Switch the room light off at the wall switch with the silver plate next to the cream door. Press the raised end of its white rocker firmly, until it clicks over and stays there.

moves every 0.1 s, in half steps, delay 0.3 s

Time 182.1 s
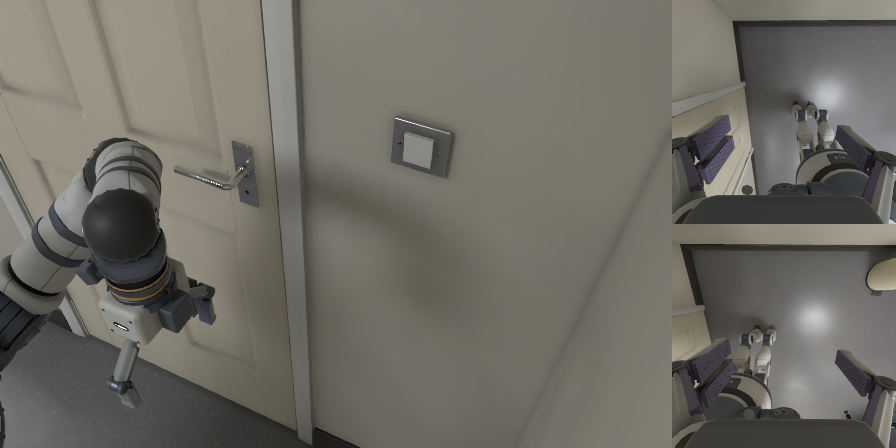C547 R398668252500600500457500410120e340641235 L445668351500600500456500410120e425643406

hold
L506498506501496496500
L517496514501492490500
L532494525504486482500
L545492535506480475500
L554490540505476470500
L556490543506474468500
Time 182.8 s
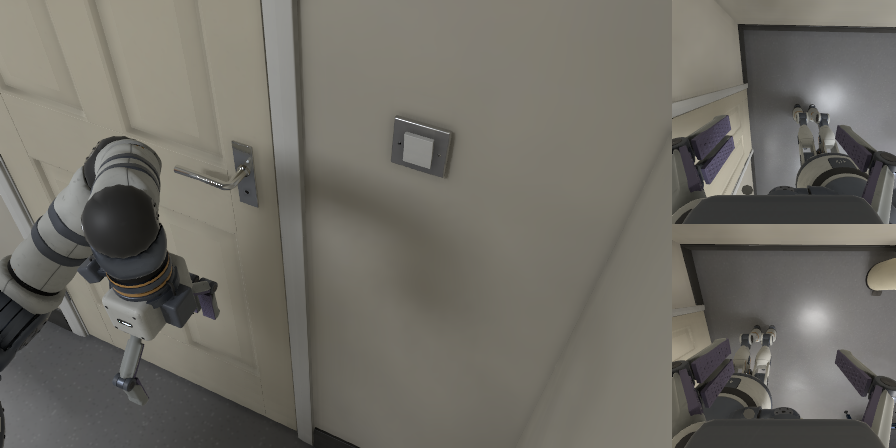C547 R398668252500600500457500410120e340641235 L448667353504600501460502408120e424643407

L556488543507474466500e496506520
L556488543507474466500e501510517
L557488544507474466500e501512515
L557490545507474466500e501510515
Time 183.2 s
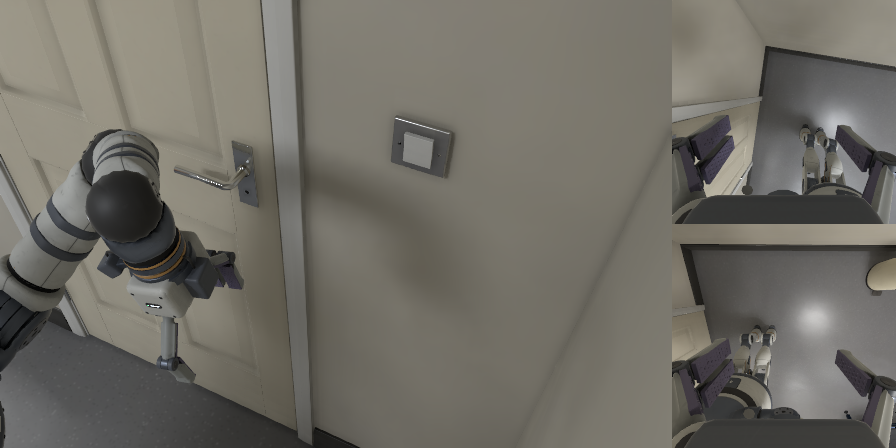C547 R398668252500600500457500410120e340641235 L458665361523597507477512403120e423643411

L557488545507472466500e501510515
L555486545507474466500e500508513
L556488543507474466500e501510511
L556488543507474466500
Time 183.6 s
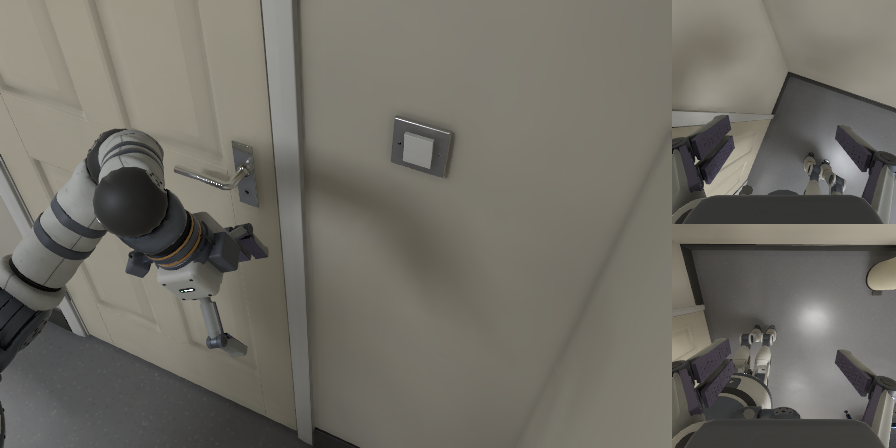C547 R398668252500600500457500410120e340641235 L469663369542590516498519402120e423645414

L555488545507474466500
L555488545507474466500
L556488543507474466500
L554488542507474466500
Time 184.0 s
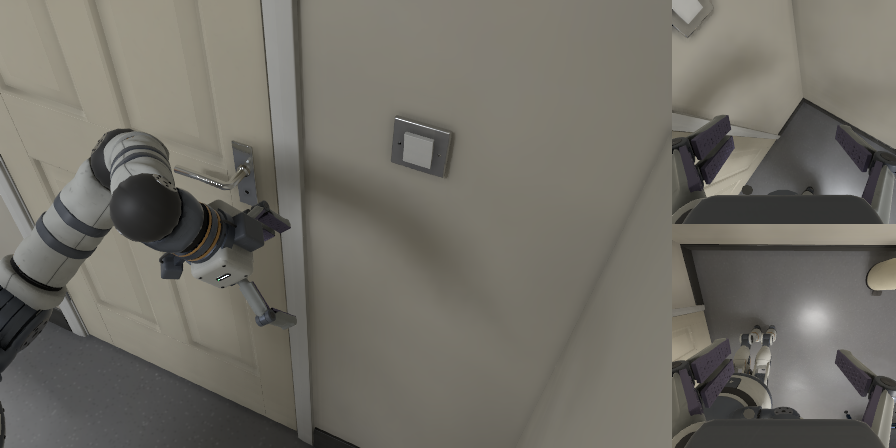C547 R398668252500600500457500410120e340641235 L481660378556578528520520404120e423647416

L553488544507474466500
L555486545507474466500
L555486545507474466500
L555488545508474467500
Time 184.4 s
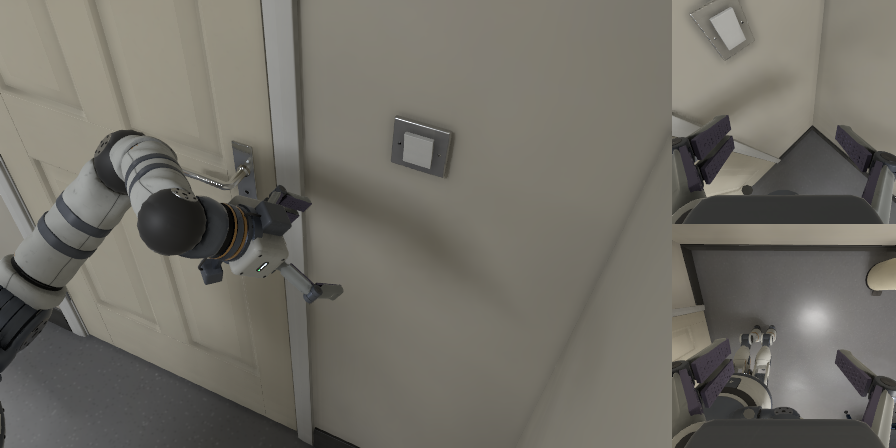C547 R398668252500600500457500410120e340641235 L491658387565563542541518410120e424648417

L553488544508474467500
L553488544507474466500
L547488538505478470500
L537492529505484477500
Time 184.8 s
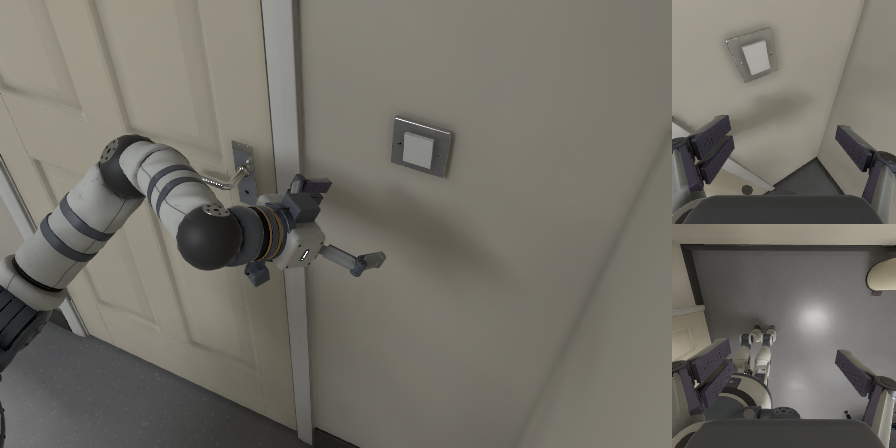C547 R398668252500600500457500410120e340641235 L502656396568547557560510420120e426649416

L524494518505490483500
hold
hold
L500500500500500500500
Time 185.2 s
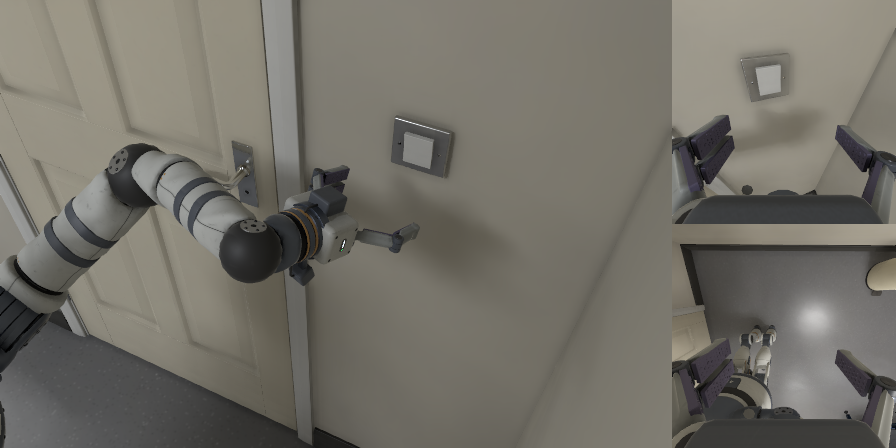C547 R398668252500600500457500410120e340641235 L511654403566533568571501430120e428650413

hold
L500500500
L501498503500500500460
L506496513500500500460
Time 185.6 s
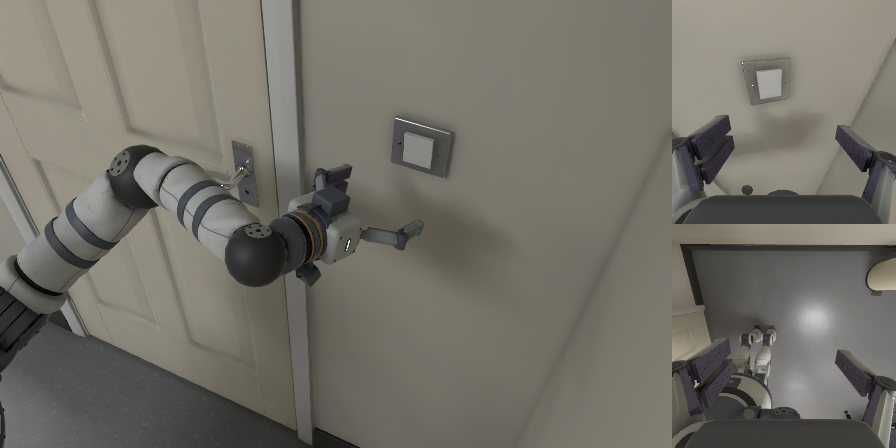C547 R398668252500600500457500410120e340641235 L512653403566531569572500431120e429651412

L515494526500500500460
L521494538
L526492544500500500460
L527492548501500498460
L525492546501500498460e504514514
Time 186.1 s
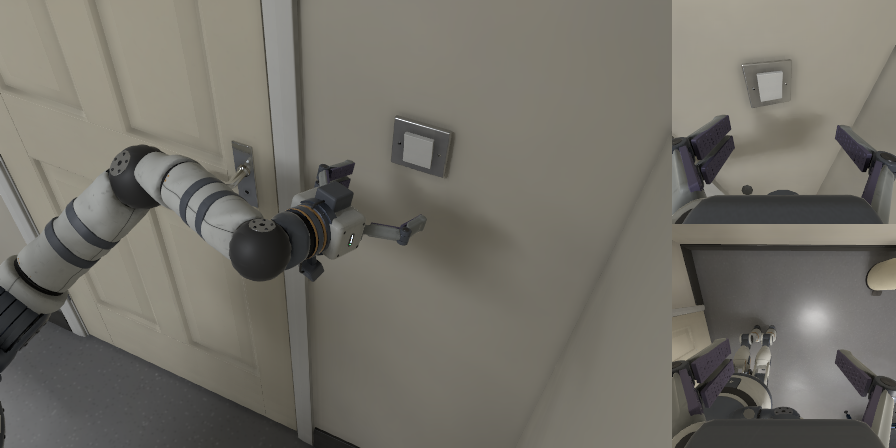C547 R398668252500600500457500410120e340641235 L513653406566531569572500431117e429651413

L522494543501500498460e508520513
L518496535500500500460e510520509
L516500528500502500460
L511498525501502498460
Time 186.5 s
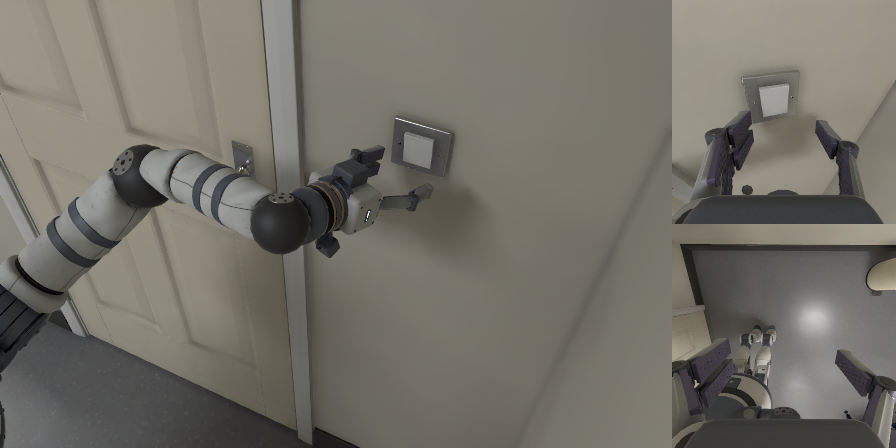C547 R398668252500600500457500410120e340641235 L518651415566531569572500431079e429653415

L508500520
L508500515
L507500511
L503500509
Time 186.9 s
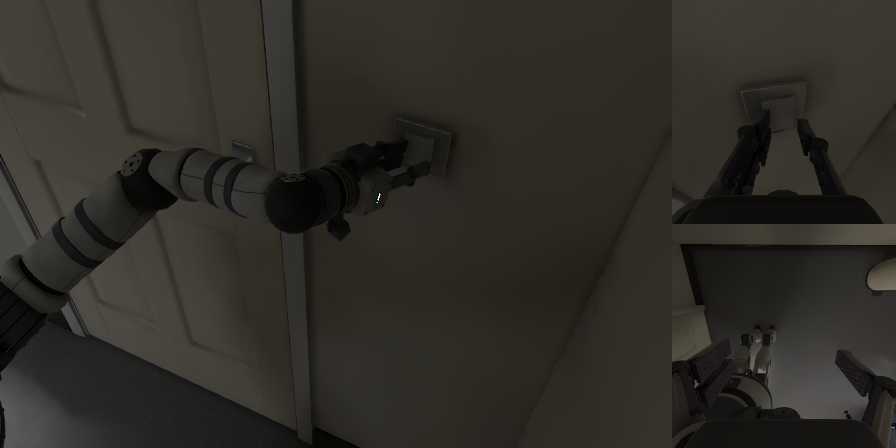C547 R398668252500600500457500410120e340641235 L521651421566531568572500431026e430656416

hold
hold
L501498504500498500540
L492498491500498500540
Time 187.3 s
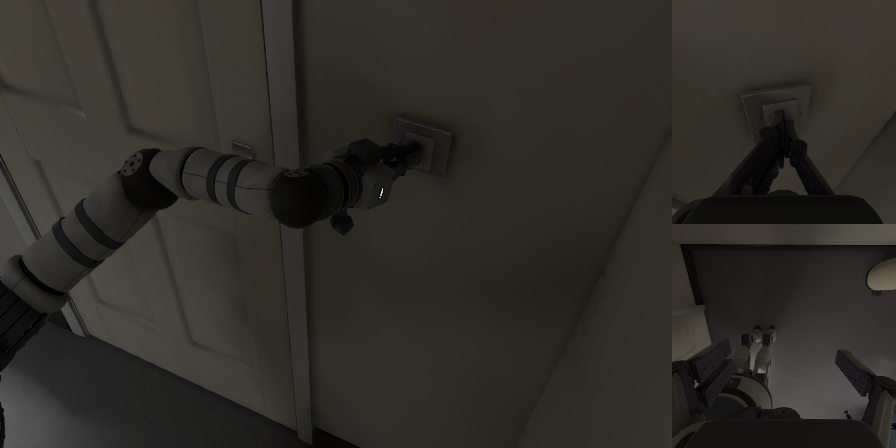C547 R398668252500600500457500410120e340641235 L522651423566531568572500430000e430656417

L481500475500500500540
L468500454500500500540
L458500440500500500540
L455500431499500502540
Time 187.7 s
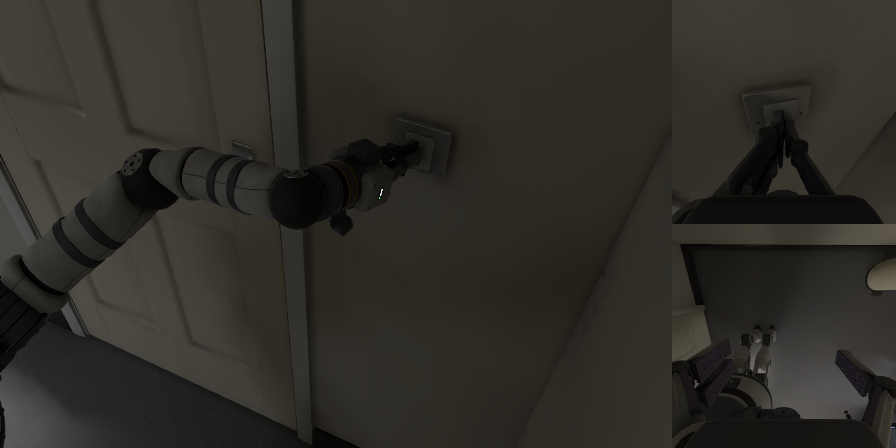C547 R398668252500600500457500410120e340641235 L522651422566531569572500431007e430656417

L453500430499500502540
L456500435499498502540
L461500444499498502527
L472502457
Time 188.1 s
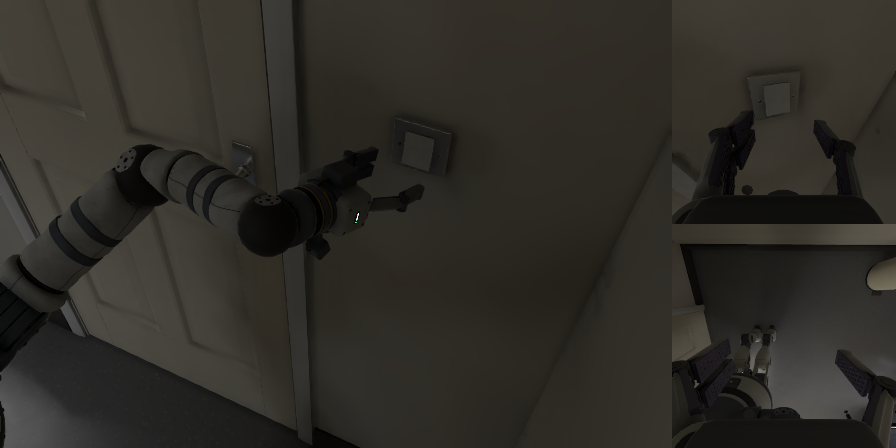C547 R398668252500600500457500410120e340641235 L513651410566531568572500430089e429654416

L482500471
L490502486
L497500495500500500500
hold
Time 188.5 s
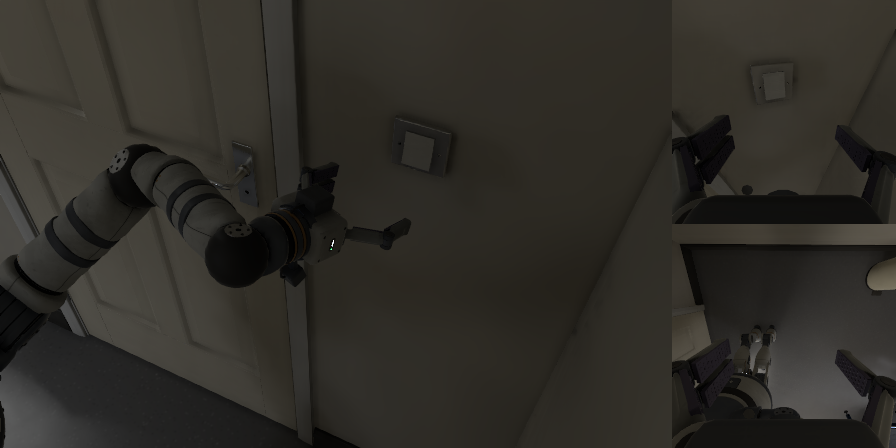C547 R398668252500600500457500410120e340641236 L506651400566531569572500431120e429651413

L500500500
hold
hold
hold
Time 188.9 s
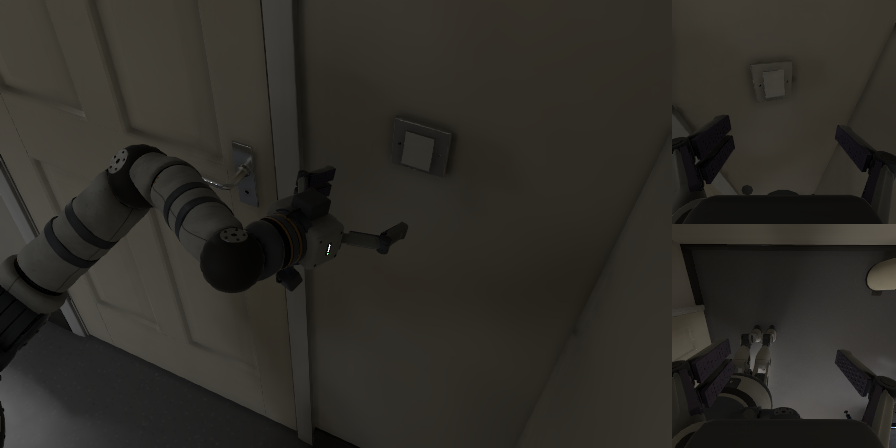C547 R398668252500600500457500410120e340641235 L506651399566531569572500431120e429650412

hold
hold
hold
hold
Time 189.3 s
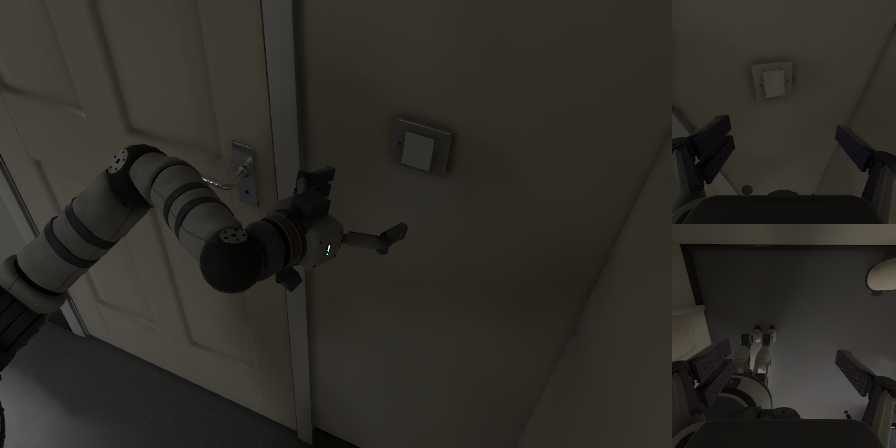C547 R398668252500600500457500410120e340641235 L506651399566531569572500431120e429650412

hold
hold
hold
hold
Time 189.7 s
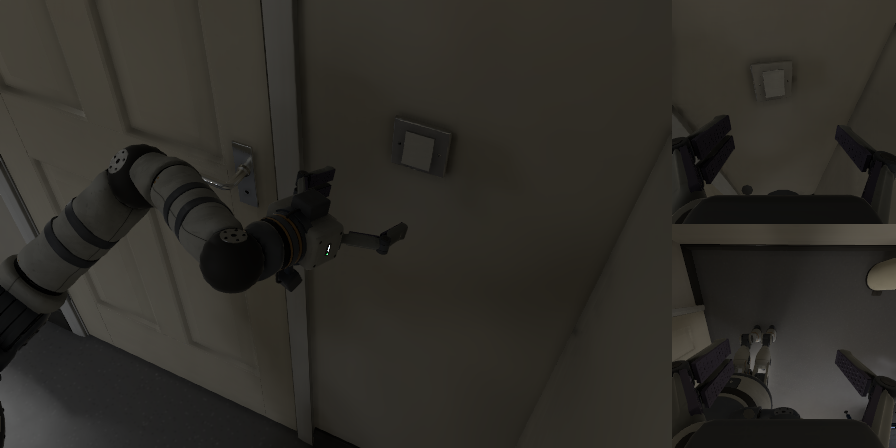C547 R398668252500600500457500410120e340641235 L506651399566531569572500431120e429650412

done
